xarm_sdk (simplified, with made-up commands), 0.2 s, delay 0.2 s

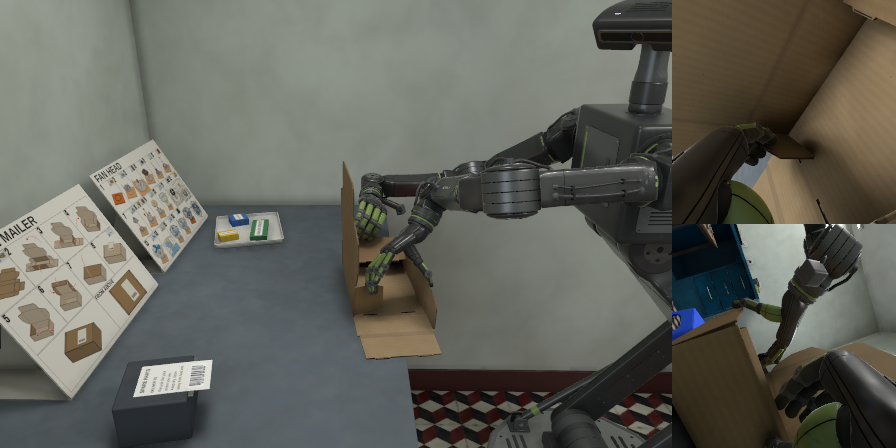R 598 -126 83, 39 66 -64, -38 75 54, 24, tips 14 28 124, 21 67 125, 4 67 125, -12 68 122, -27 70 109. L 519 89 57, -12 44 -89, -98 -19 4, 96, tips 13 16 119, 22 -119 116, 0 -116 119, -13 -112 119, -28 -109 99. Base. Camera 610 1115 605, 5 -93 -36, -100 -4 -2
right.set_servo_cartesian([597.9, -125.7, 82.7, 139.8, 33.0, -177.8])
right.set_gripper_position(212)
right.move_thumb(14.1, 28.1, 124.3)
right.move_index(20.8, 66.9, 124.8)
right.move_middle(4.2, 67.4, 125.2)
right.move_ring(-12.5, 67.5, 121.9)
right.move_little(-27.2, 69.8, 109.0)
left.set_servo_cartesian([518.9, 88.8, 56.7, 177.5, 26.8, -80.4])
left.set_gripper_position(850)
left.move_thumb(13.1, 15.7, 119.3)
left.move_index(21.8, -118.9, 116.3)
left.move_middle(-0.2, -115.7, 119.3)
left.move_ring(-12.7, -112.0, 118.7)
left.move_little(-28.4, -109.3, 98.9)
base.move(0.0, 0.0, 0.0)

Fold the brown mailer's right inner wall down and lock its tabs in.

right.set_servo_cartesian([597.6, -122.3, 82.5, 139.5, 33.0, -177.7])
right.set_gripper_position(73)
right.move_thumb(16.4, 34.1, 122.1)
right.move_index(20.7, 66.9, 124.8)
right.move_middle(3.6, 67.7, 124.7)
right.move_ring(-12.4, 66.9, 121.9)
right.move_little(-27.2, 69.1, 108.9)
left.set_servo_cartesian([518.8, 87.6, 55.7, 176.6, 26.9, -81.3])
left.move_thumb(12.0, 22.7, 117.3)
left.move_index(20.8, -115.9, 118.3)
left.move_middle(2.7, -116.6, 119.4)
left.move_ring(-12.8, -117.0, 115.7)
left.move_little(-28.4, -114.5, 94.8)
base.move(-0.1, 0.0, 0.0)
